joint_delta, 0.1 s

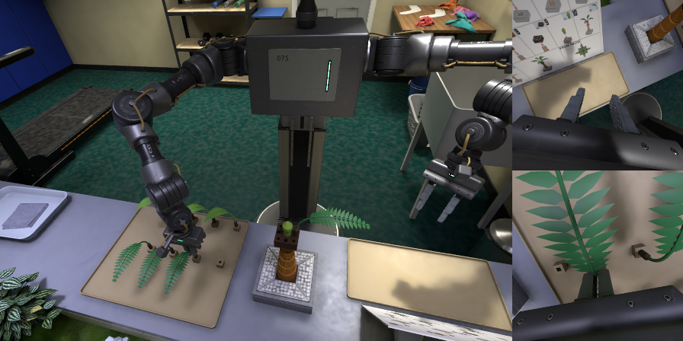R joints 87 32 -122 81 -58 5 145, 550 -313 70, -4 1 -100, -8 -100 0, 4. L joints 117 67 -122 126 -55 -3 -72, 474 345 273, 32 -27 -91, -64 -77 0, 43. Torso joints 776. Base. Camera 993 24 845, -73 -17 -66, -17 98 -7

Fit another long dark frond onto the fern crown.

R535501520541461505532496 L500501500500500500499500 B500500500
